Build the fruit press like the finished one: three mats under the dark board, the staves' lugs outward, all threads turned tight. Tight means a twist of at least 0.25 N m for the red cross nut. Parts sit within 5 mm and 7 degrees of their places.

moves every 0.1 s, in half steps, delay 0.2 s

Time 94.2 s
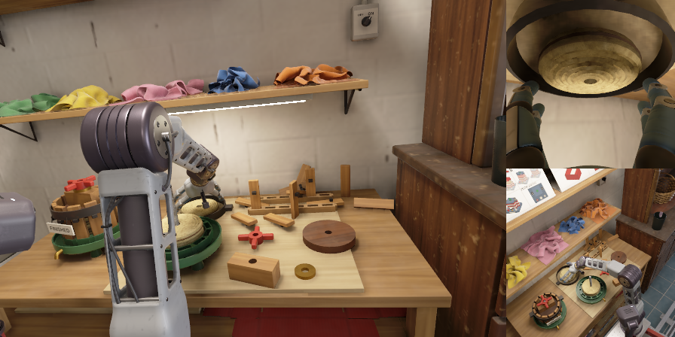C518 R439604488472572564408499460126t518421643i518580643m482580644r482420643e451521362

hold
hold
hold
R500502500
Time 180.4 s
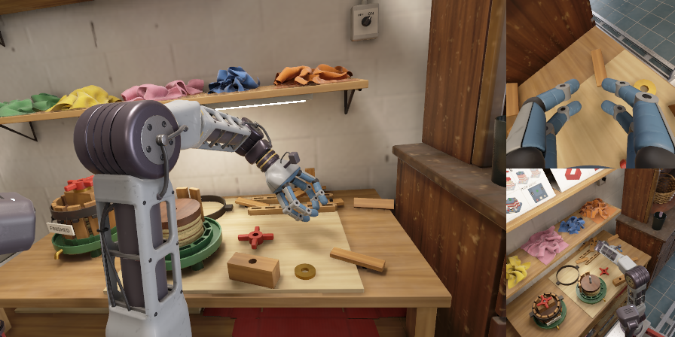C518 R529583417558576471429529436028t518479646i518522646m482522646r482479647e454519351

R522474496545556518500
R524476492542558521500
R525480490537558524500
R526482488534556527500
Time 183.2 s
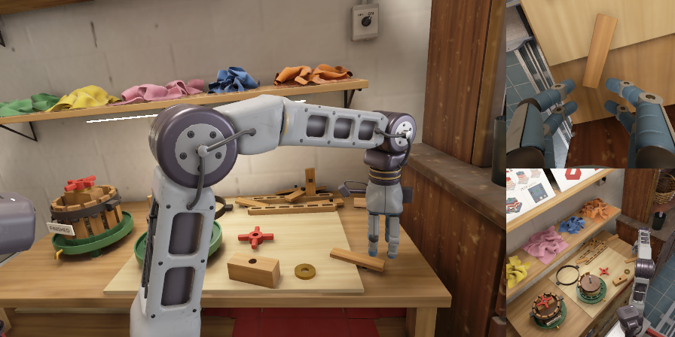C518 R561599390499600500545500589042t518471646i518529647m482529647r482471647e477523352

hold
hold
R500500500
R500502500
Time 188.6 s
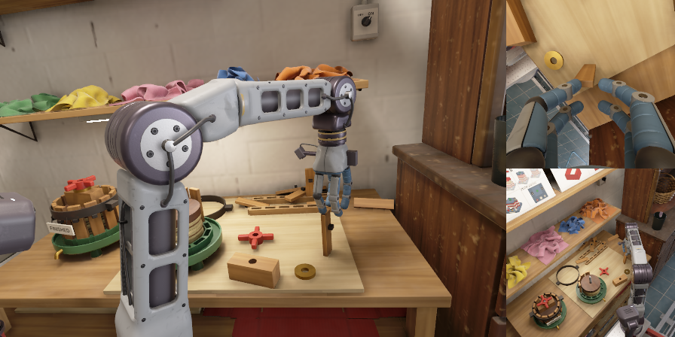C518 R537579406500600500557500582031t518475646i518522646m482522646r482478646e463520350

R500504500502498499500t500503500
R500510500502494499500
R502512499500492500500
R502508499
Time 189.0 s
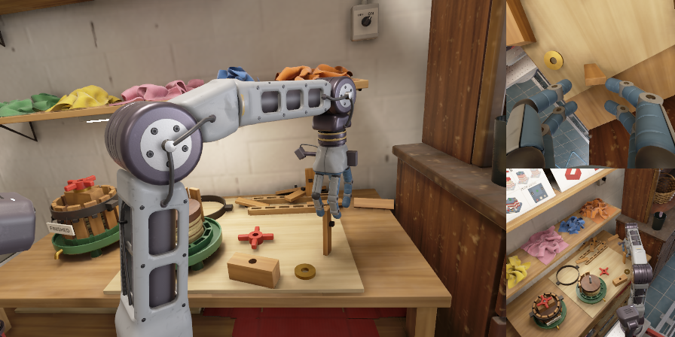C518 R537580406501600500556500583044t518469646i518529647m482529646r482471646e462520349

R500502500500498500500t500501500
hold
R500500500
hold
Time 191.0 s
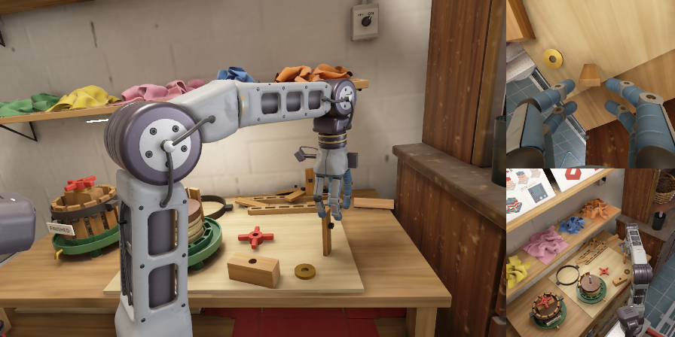C518 R537579406501600500553500585042t518471646i518529647m482529646r482471646e463520349

R500482500
hold
hold
R498518501
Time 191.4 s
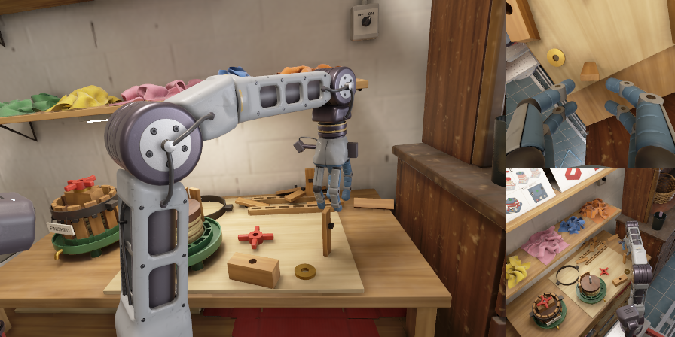C518 R537575406501600500553500585042t518471646i518529647m482529646r482471646e463520350

R497534500
R497542500500498503500
R498534501
R501522502500500500500
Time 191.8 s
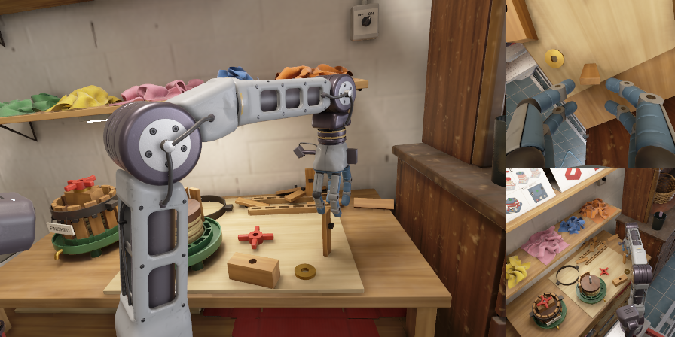C518 R537580406500600500553500585042t518471646i518529647m482529646r482471646e463520349

hold
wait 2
Rt500503500i500497500m500497500r500503500
Rt500506500i500493500m500493500r500506500
Rt500509500i500490500m500490500r500509500
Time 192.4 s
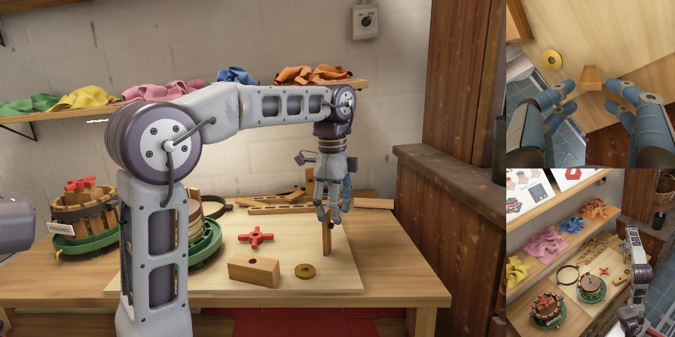C518 R537583406500600500553500585041t518472646i518529647m482529646r482471646e463520350

Rt500510500i500488500m500489500r500511500
Rt500505500i500496500m500496500r500505500
Rt500504498i500491497m500494498r500505498
Rt500510495i500482492m500488494r500512494
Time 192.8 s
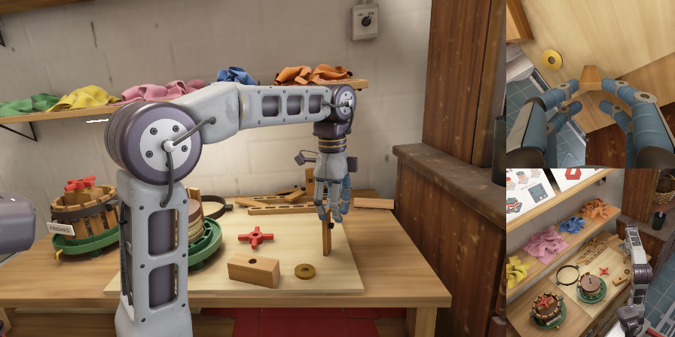C518 R537583406500600500553500585028t518478647i518523648m482518646r482481646e463520350

Rt500515493i500476489m500482491r500517492
Rt500515494i500479491m500486493
Rt500518494i500477492m500491497r500509497
R500490500
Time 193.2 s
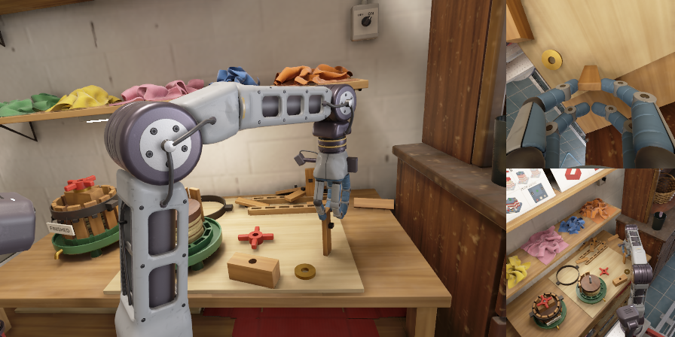C518 R537583406500600500553500585026t518478646i518520646m482506640r482493640e463520350

R500472500i500477491
R493454501
R482444499501500502500
R459440499502500503500
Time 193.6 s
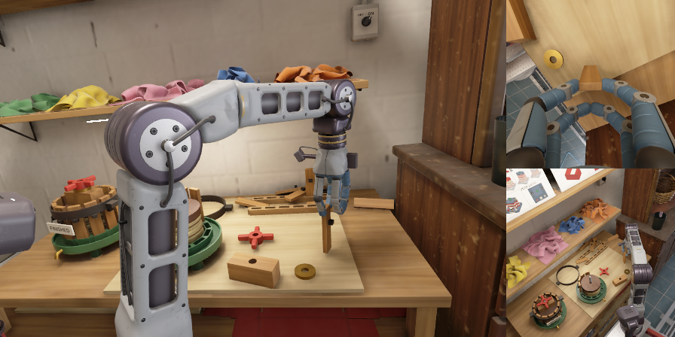C518 R537578406500600500553500585026t518479646i518521647m482506641r482494641e463520349

R429440500502498506500
R406444500503498508500
R396448497505496509500
R394452497506496511500
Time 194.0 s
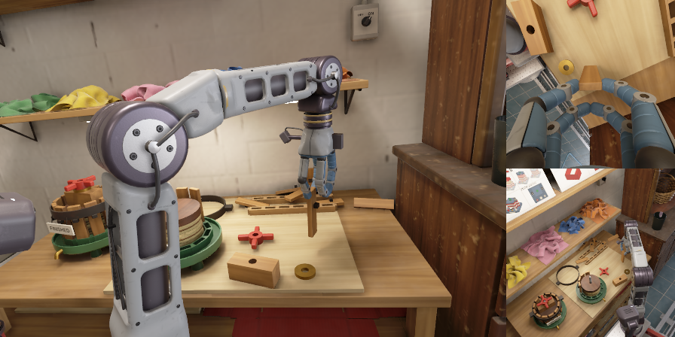C518 R524566406497600502552500585026t518479646i518521647m482506641r482494641e456519345

R392456498506496511500
R392460498503496510500
R391462496503494510500
R389464498504492512500
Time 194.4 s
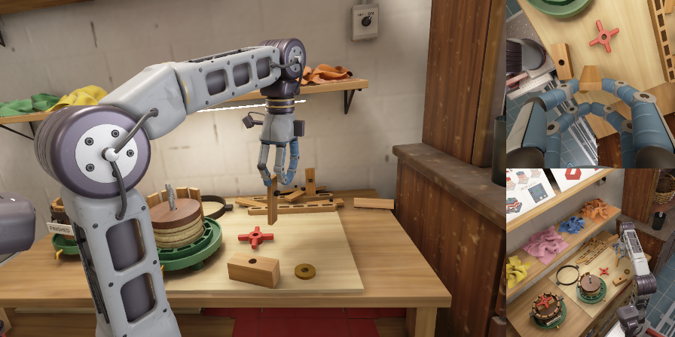C518 R502557406491599505550500587026t518479646i518521647m482506641r482494641e446519336

R389466498504492512500
R389468498503490510500
R386472497503490510500
R386476500503488510500
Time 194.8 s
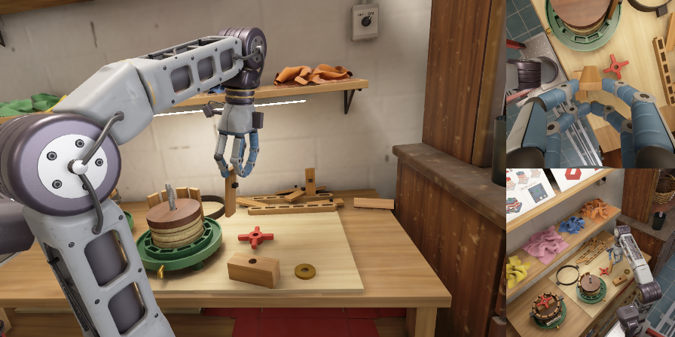C518 R479550405484598507545501589026t518479646i518521647m482506641r482494641e441520327

R386482503503486510500
R384488507502486509500
R382496511502486506500
R384506517504484502500
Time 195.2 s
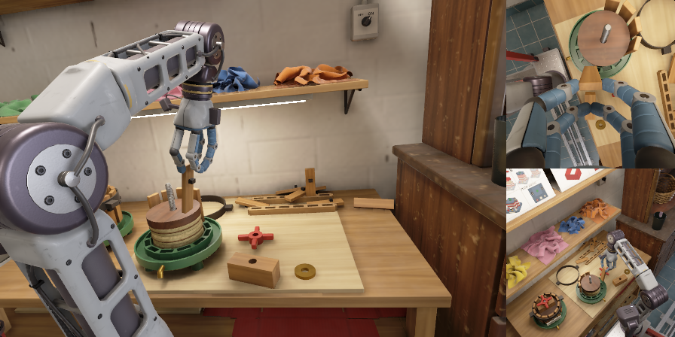C518 R456546405478597506537502593026t518479646i518521647m482506641r482494641e442521319

R386516526505482496500
R390528535504482492500
R396542546502484486500
R405554551504484482500
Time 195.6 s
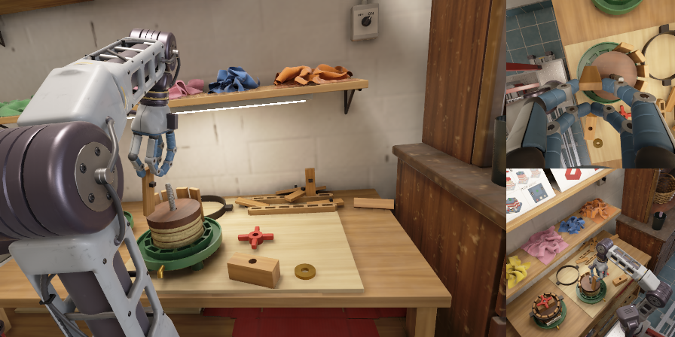C518 R433549409480598506525499597026t518479646i518521647m482506641r482494641e450521318

R413562558503484478500
R437562552503484478500
R467558546502488480500
R505542529502492486500
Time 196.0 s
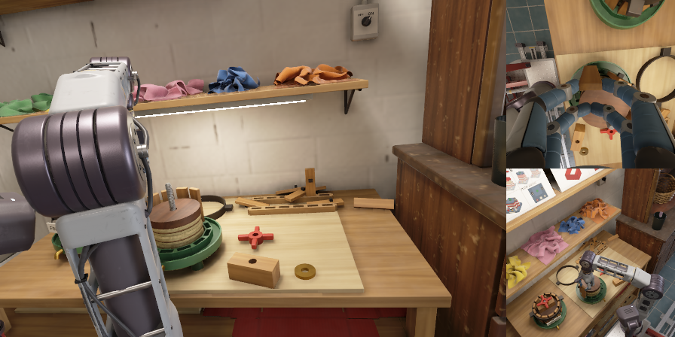C518 R417561420495600506514495599026t518479646i518521647m482506641r482494641e452519331

R534526511
R540510499
R523502497
hold
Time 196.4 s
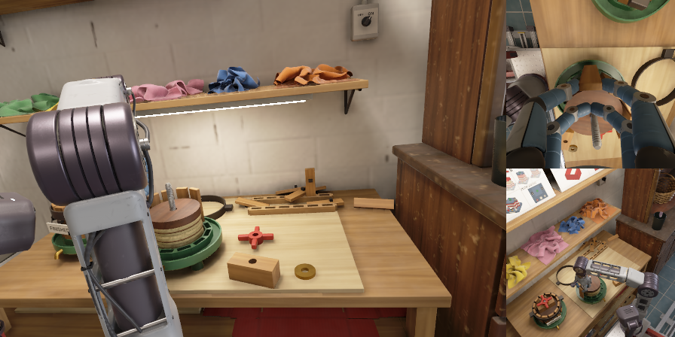C518 R421567423501600506510494599026t518479646i518521647m482506641r482494641e451519332

hold
hold
R478496502500498500500
R460494504500492500500
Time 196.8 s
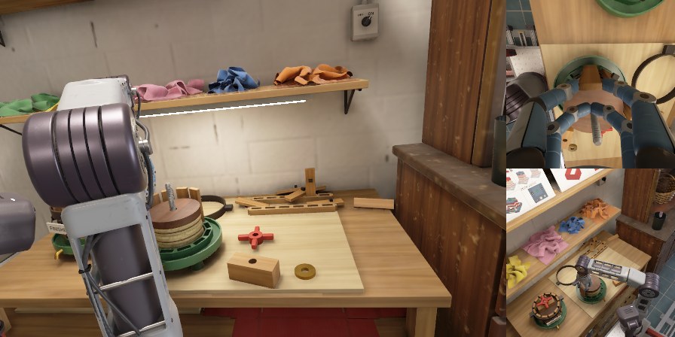C518 R422567423501600506510494599026t518479646i518521647m482506641r482494641e451519332

R458494505499466498500
R471498502499438496500
R481500502499418496500
R486500501499412496500
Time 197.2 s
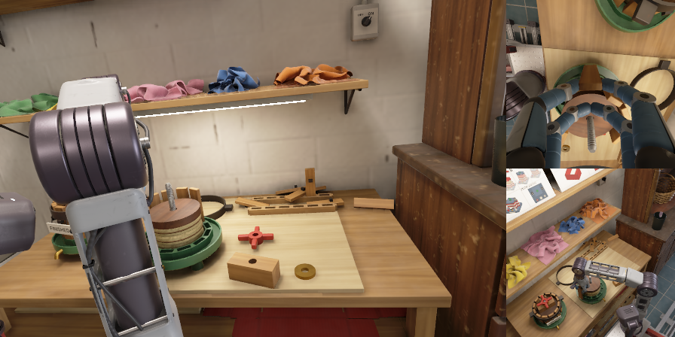C518 R415566424501600506488494599026t518479646i518521647m482506641r482494641e450519336

R488500501499408496500
R490500500501406494500
R491500502501406494500
R491500502501408494500
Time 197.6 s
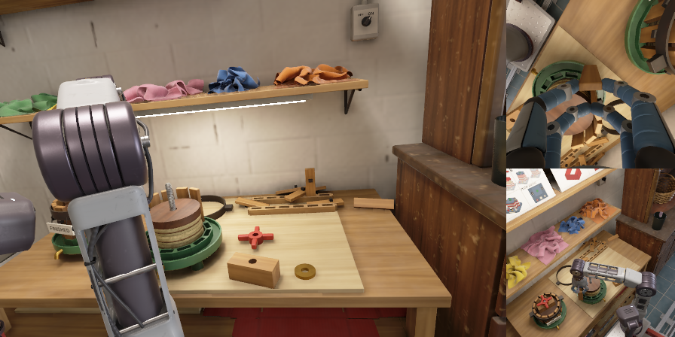C518 R412566424501600506431496572026t518479646i518521647m482506641r482494641e450519336

R491500502499408496500
R490500500498408494500
R490500500499406493500
R490500500501406494500
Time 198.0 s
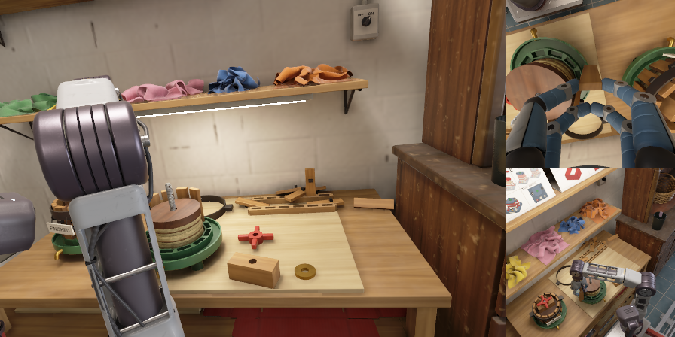C518 R410566425501600506401500515026t518479646i518521647m482506641r482494641e450519337

R490500500501406494500
R490500503499408493500
R491500502499408493500
R491500502499406496500
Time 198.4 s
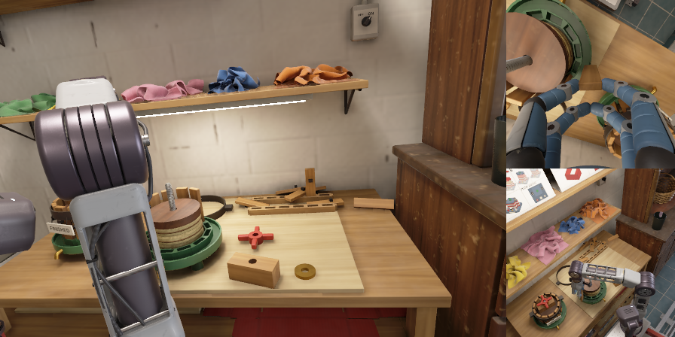C518 R408566425501600507413504452026t518479646i518521647m482506641r482494641e449519338

R492500499499406496500
R493500501501410494500
R500500500501420494500
R510502500499434496500
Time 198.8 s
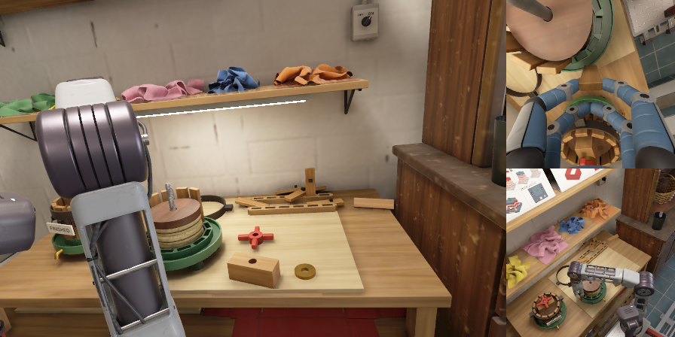C518 R407566425501600507460506409026t518479646i518521647m482506641r482494641e449519339

R528504496499462498500
R539504495500486500500
R532502495
hold
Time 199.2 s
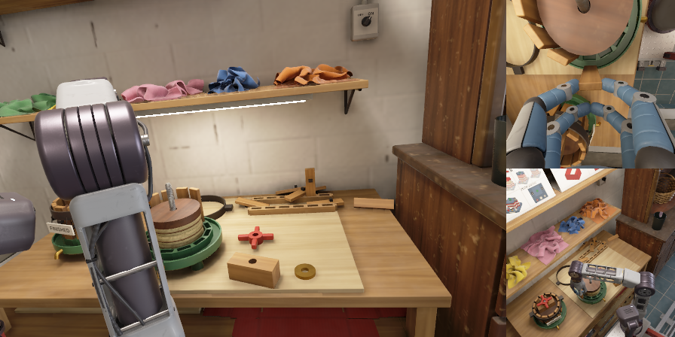C518 R411566424500600506490506401026t518479646i518521647m482506641r482494641e450519337

hold
hold
R507504502499502498500
R512506503
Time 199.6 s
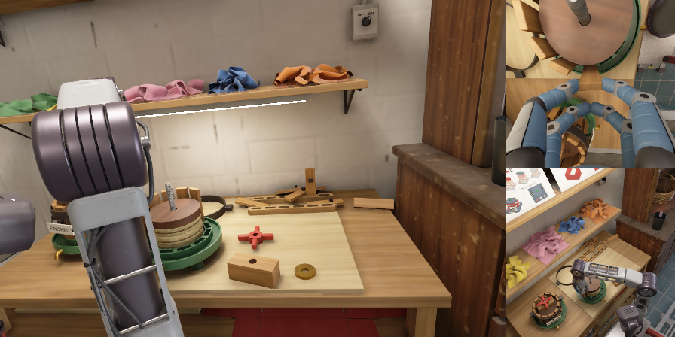C518 R413567424500600506490506401026t518479646i518521647m482506641r482494641e450519336

R512504503
R506500501500502500500
R501502502
R500504500
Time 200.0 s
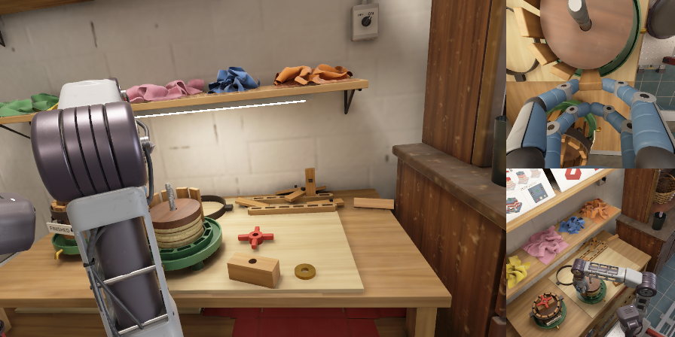C518 R415568425501600506488506401026t518479646i518521647m482506641r482494641e450519336

R500506500
R500508500
R500512500
R500514500
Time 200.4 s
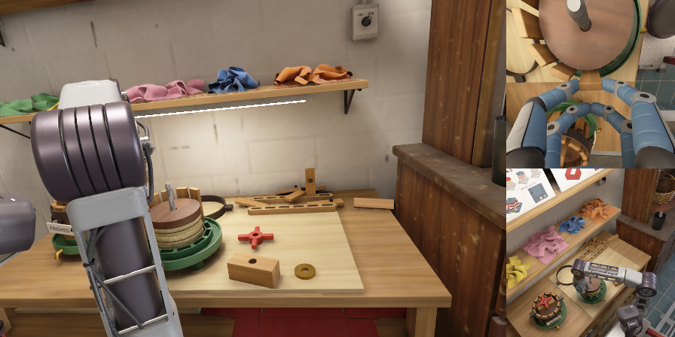C518 R415569425501600506488506401026t518479646i518521647m482506641r482494641e450519336

R500514500
R501512502
R500508500
hold
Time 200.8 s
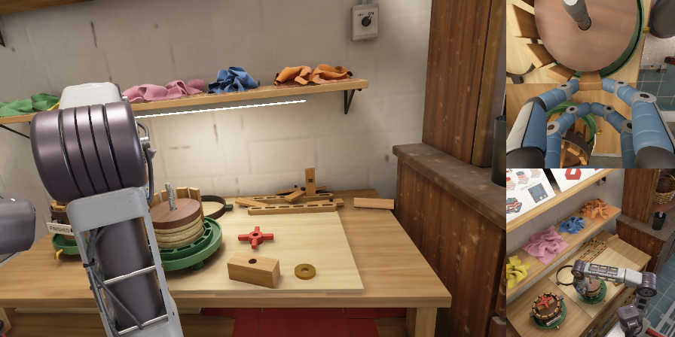C518 R415571425501600506488506401026t518479646i518521647m482506641r482494641e450519335

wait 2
Rt500508498i500487496m500497499r500503499
Rt500500499i500499500m500499500r500501500
Rt500499500i500501500m500501500r500499500
hold
Rt500500499i500501500m500501500r500499500
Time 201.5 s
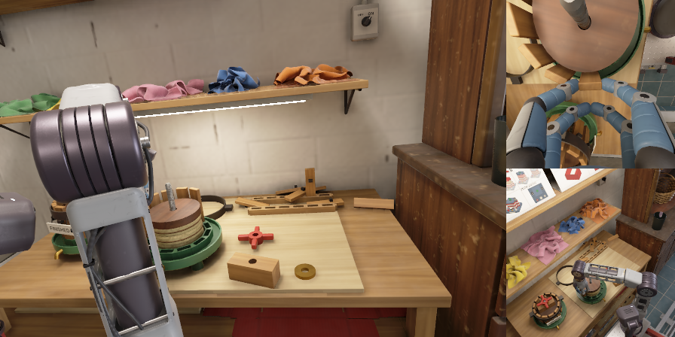C518 R415572425501600506488506401030t518477646i518523647m482507642r482492642e450519335

Rt500499500m500501500r500499500
Rt500495500i500504500m500505501r500495501
Rt500492501i500507500m500516503r500485503
Ri500505500m500518504r500483504
Rm500515503r500485503
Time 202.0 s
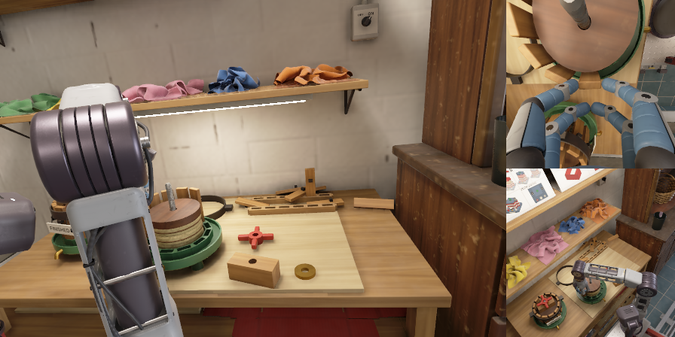C518 R415572425501600506488506401035t518474646i518525647m482510642r482489642e450519335

Rt500499500m500509502r500491502
Rm500505501
R500486500
R500462500
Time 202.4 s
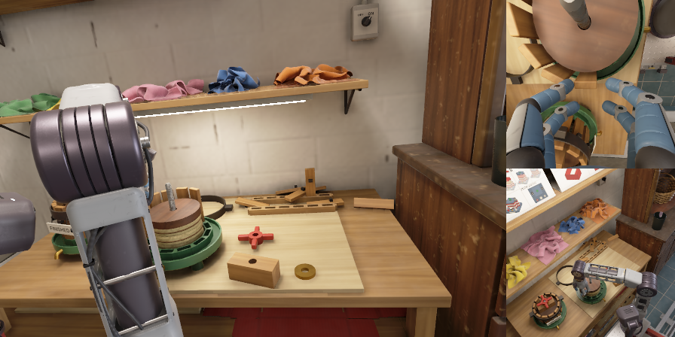C518 R415572425501600506488506401044t518469647i518529647m482527646r482473646e450519335

R501450507503512498500r500499500
R500458523505534491500
R501478540510556484500t500501500m500501500
R502496554515572483500
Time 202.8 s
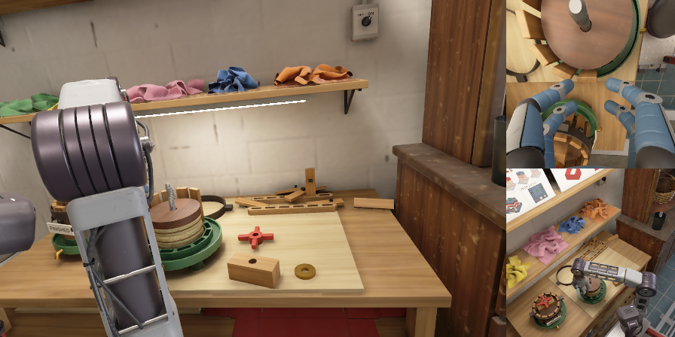C518 R415565426502600507482507402044t518469647i518529647m482528646r482472646e450519338

R507508558519578482500
R510518561524582482500t500501500
R513524559528582483500
R518530559530582484500
